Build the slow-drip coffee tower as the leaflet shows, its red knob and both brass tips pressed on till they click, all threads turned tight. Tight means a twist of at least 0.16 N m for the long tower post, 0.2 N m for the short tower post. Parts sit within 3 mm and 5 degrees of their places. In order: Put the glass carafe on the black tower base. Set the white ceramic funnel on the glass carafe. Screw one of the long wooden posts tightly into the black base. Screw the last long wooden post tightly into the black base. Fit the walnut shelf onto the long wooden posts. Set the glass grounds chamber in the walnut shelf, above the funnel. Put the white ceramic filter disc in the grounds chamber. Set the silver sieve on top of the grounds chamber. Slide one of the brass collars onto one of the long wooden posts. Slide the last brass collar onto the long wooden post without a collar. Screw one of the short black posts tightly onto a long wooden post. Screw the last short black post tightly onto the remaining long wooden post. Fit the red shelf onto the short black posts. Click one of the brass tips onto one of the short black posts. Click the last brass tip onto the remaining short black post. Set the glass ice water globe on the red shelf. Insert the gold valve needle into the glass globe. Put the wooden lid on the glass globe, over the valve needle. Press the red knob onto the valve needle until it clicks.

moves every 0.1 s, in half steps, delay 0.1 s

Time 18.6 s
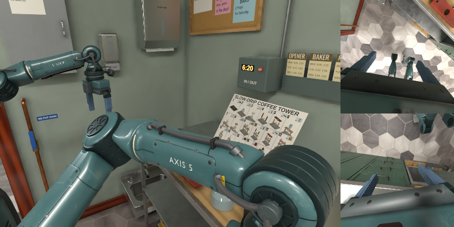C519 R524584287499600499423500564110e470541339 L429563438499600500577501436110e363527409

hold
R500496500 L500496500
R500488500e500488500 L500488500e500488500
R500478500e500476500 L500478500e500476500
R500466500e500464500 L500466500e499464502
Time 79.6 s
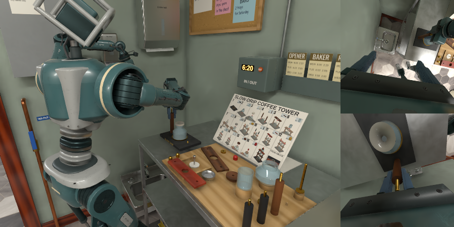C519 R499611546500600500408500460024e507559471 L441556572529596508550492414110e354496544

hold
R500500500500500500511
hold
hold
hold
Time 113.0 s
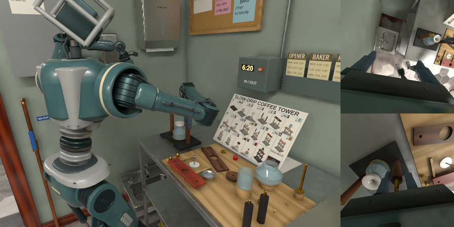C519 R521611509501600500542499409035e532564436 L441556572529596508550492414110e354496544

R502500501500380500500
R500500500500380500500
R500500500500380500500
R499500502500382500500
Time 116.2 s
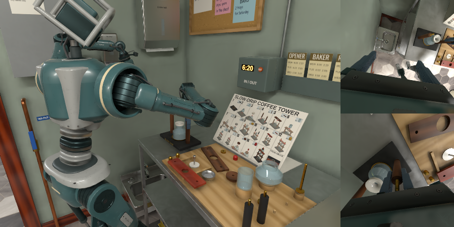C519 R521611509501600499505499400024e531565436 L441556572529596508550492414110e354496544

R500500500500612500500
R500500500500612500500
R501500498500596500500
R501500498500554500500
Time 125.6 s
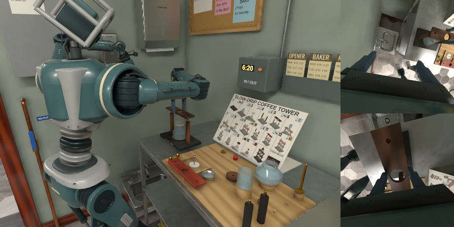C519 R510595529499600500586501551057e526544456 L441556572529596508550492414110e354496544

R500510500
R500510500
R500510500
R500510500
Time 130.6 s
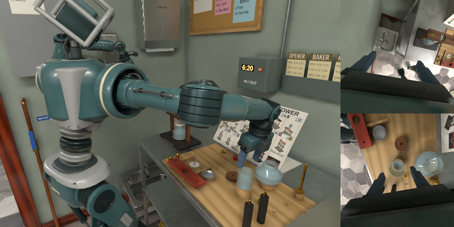C519 R565602407490598518587500549069e514529353 L441556572529596508550492414110e354496544

hold
hold
R498518499
R496538499
R496550499
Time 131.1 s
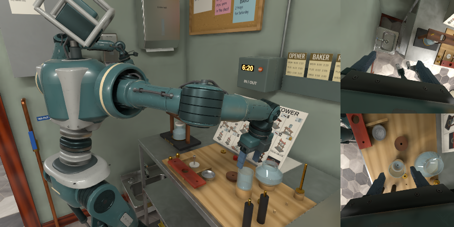C519 R565604407490598518587500549069e514530353 L440556572529596508550492414110e354496544

R499548502
R499538502
R500528500
R501516498
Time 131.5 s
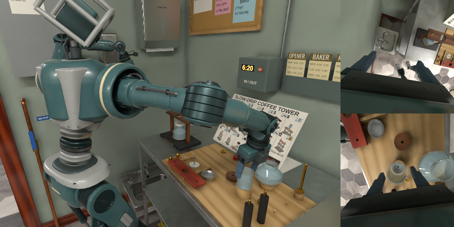C519 R565613408490598518587500549069e517530355 L441556572529596508550492414110e354496544

R500508500
hold
hold
R500500500500500500475
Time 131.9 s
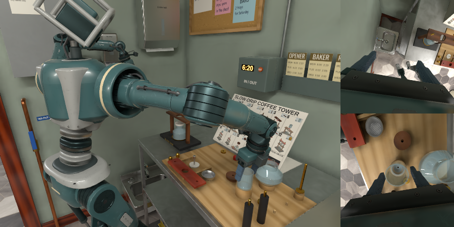C519 R565616407490598518587500549069e517531355 L441556572529596508550492414110e354496544

hold
hold
hold
hold
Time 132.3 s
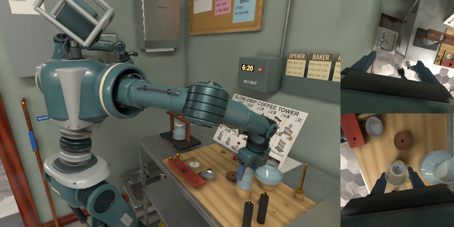C519 R565616407490598518587500549055e517531355 L441556572529596508550492414110e354496544

hold
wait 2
R500476500
R499450502
R496440507
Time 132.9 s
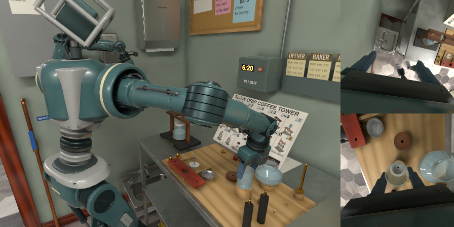C519 R565613407490598518587500549055e517530355 L441556572529596508550492414110e354496544

R491442518
R479442548e495506495
R465442578
R455444600
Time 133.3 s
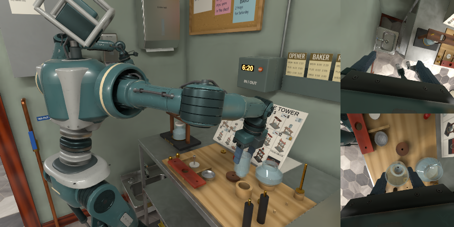C519 R563602412490598518587500548055e515530353 L441556572529596508550492414110e354496544

R450446609
R447450612
R447454612
R447456614
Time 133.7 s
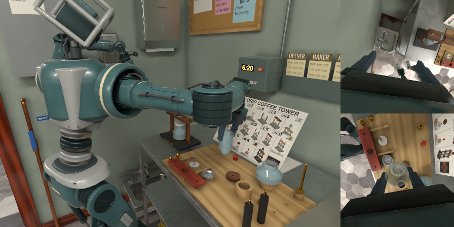C519 R553591434490598518587500549055e521532360 L441556572529596508550492414110e354496544

R446458616
R448462617
R446464616
R446464616e544508613
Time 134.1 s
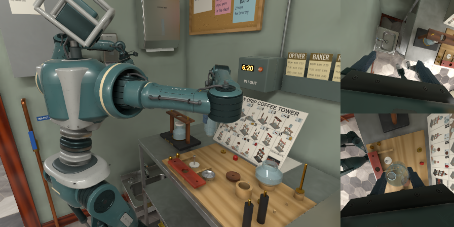C519 R540581462490598518587500549055e533536376 L441556572528596508550492414110e354496544

R446466616
R446468616
R446472618
R446476618
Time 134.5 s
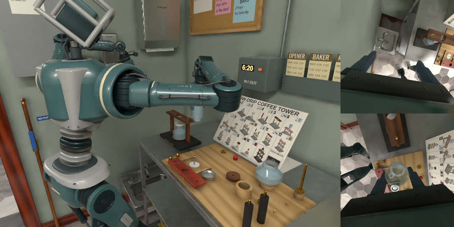C519 R529574487490598518588500548055e541538401 L441556572529596508550492414110e354497544

R445480620
R445486620500500500500
R446494618
R451508605
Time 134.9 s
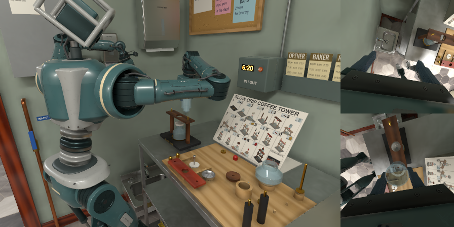C519 R517571513490598517588501548055e539537429 L441556572529596508550492414110e354497544

R461522585
R478536550
R492540521
R501532504
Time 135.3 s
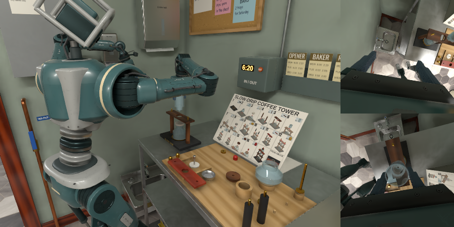C519 R510576528490598517588501548055e533537447 L440556572529596508550492414110e354497544

R500520500
R501510498
hold
hold
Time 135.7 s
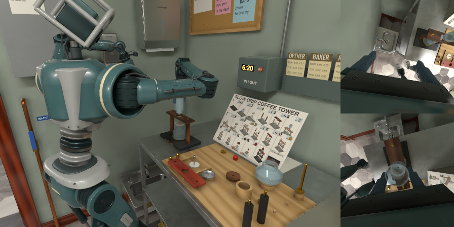C519 R510580528490598518588501548055e533540447 L441556572529596508550492414110e354497544

R500500500
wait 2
R500502500
R499504502
R499508502501500498500
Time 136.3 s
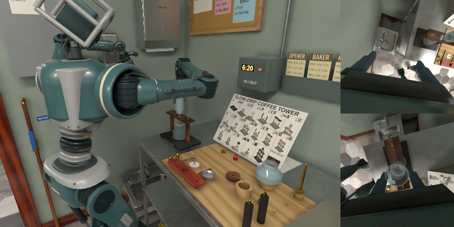C519 R510580528490598518588501548055e533540447 L441556572529596508550492414110e354497544

R500510500
R500510500
R500510500
R500512500
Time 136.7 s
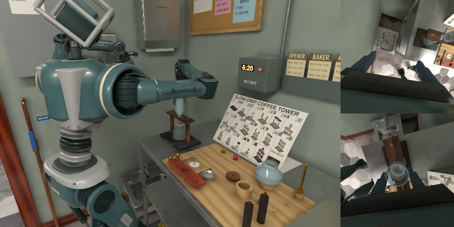C519 R510582528491598518588500548055e533540447 L441556572529596508550492414110e354497544

R500512500
R500510500
R500510500
R500510500
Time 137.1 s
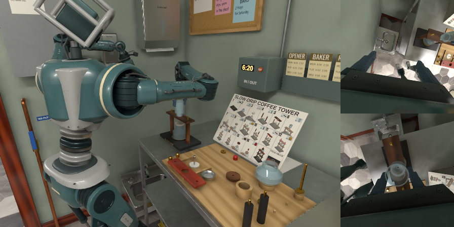C519 R510584528490598518588500548055e533542446 L441556572529596508550492414110e354497544

R500510500
R500510500
R500512500
R500512500e501500498
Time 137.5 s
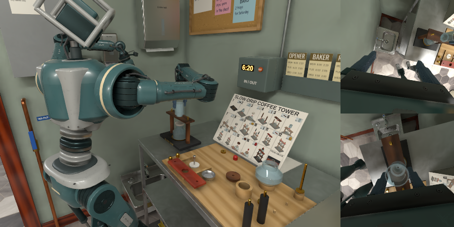C519 R510587528491598518588500548055e533543446 L441556572529596508550492414110e354497544

R500512500e501500498
R500510500e500502500
R500512500e501504498
R500510500
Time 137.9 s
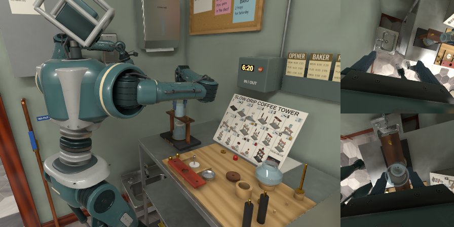C519 R510589528491598518588500548055e533543446 L441556572529596508550492414110e354496544

R500500500
hold
L500502500
hold
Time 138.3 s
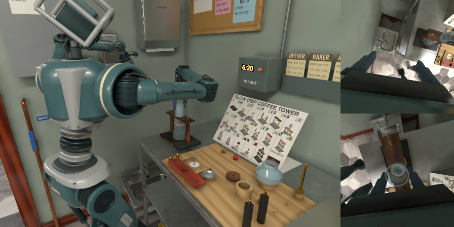C519 R510589528490598518588500548055e533543446 L441556572529596508550492414110e354496544

hold
hold
R500500500500500500512
hold
hold
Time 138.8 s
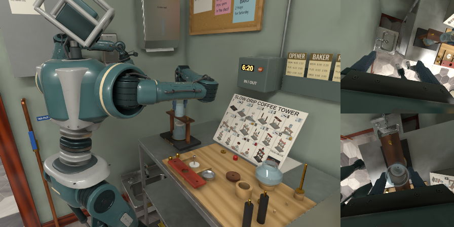C519 R510589528490598518588500548063e533543446 L440556572529596508550492414110e354496544

hold
R500494500
R500472500
R501454496
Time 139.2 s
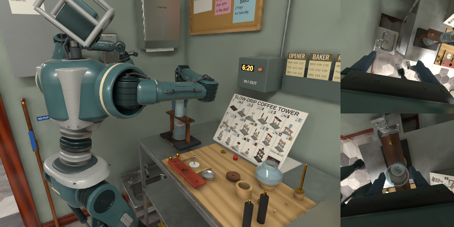C519 R510589528491598518588500548067e533543446 L440556572529596508550492414110e354496544

R502450486
R504460468498500499491
R514480433
R519498404496500499484
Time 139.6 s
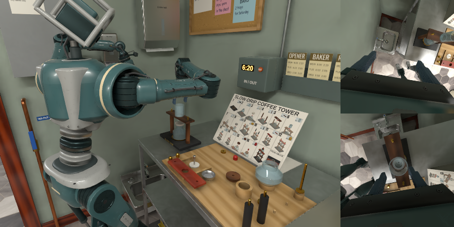C519 R511579523491598517588500548058e534539444 L440556572529596508550492414110e354496544

R523518384494500498500
R522530378494500498485
R522540378494500498500
R522544378496500499489
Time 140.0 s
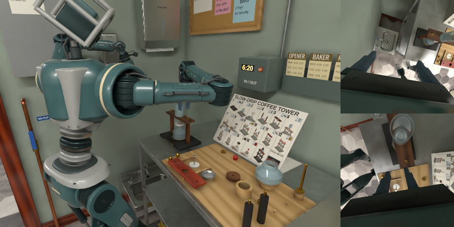C519 R515582502492599515588500548037e540540423 L441556572529596508550492414110e354496544

R522552380494500498500
R523558384494500498500
R521564390494500498500
R519572397
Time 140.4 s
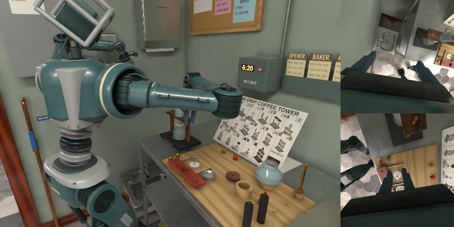C519 R520594474494599512588500548026e540542398 L440556572529596508550492414110e354496544

R515578413496500499500
R512580433
R508566463
R504548486
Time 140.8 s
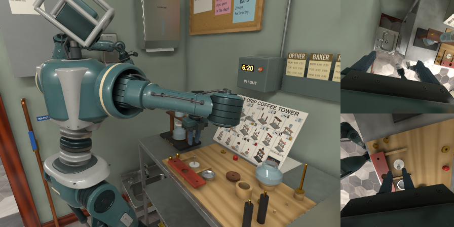C519 R523610457494599509588500548026e534541380 L440556572529596508550492414110e354496544

R501530498
R500516500
hold
hold
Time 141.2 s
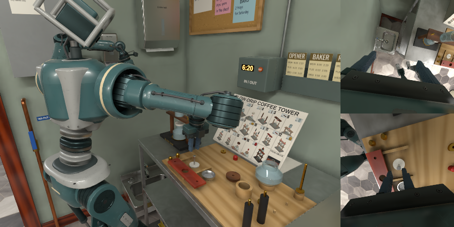C519 R523616456494599509588500548026e534542379 L440556572529596508550492414110e354496544

R503516503499498498500
R505532505
R505538503
R504534501
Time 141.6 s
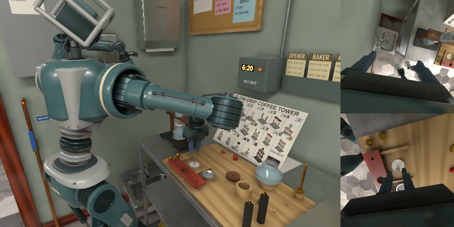C519 R524620457495600509587500549026e534544380 L440556572529596508550492414110e354496544

R502530501
R499524502
R500516500
R500508500
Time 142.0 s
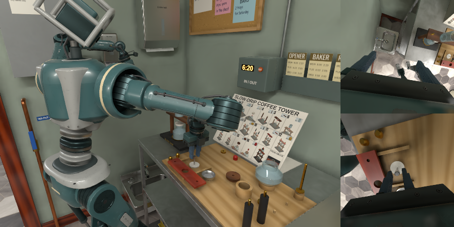C519 R524626457495600509587500549026e535546382 L440556572529596508550492414110e354496544

hold
hold
R500500500500500500474
hold
hold
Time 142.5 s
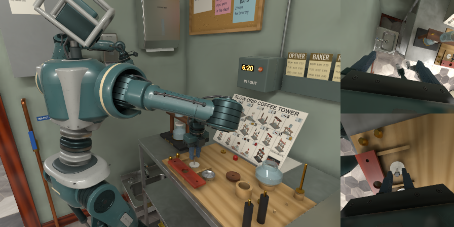C519 R524627457495600509587500549022e535546382 L440556572529596508550492414110e354496544

hold
hold
hold
R499474502
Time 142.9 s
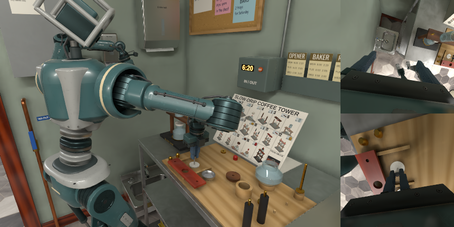C519 R524627457495600509587500549012e535546382 L440556572529596508550492414110e354496544

R498444508
R496414524
R491396543e513482528
R487390565
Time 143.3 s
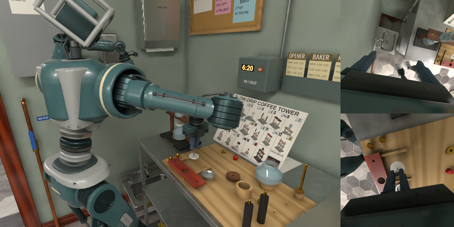C519 R524613461496599509587499549012e535544382 L440556572529596508550492414110e354496544

R483394580
R480402590
R481408596
R480414600
